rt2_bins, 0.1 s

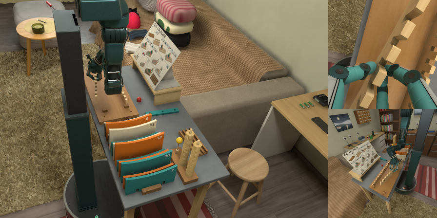R 52 408 899, 4 24 -97, 99 -14 1, 5, tips 0 -20 151, 5 3 152, -6 3 152. Base. Camera -171 -1108 2014, 32 68 -66, 93 -34 11

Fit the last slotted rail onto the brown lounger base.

0 129 132 118 129 129 139 232 128 128 128 128 128 128 128 128 128 128 128 128
